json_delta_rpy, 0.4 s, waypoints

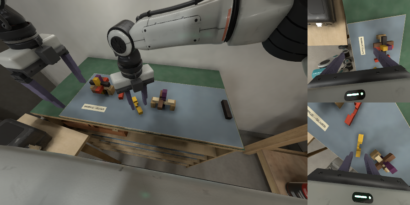R 391 117 74, 0 0 -100, 58 -82 0, 45. L 354 353 156, 0 0 -100, 100 -2 0, 116. Base. Head 9 53. Camera 143 11 435, 59 9 -80, 15 -99 0

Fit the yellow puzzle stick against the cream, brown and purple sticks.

{"right": {"position": {"x": -1.9, "y": 0.7, "z": -41.2}, "rotation": {"roll": 0.0, "pitch": 0.0, "yaw": 0.1}}}
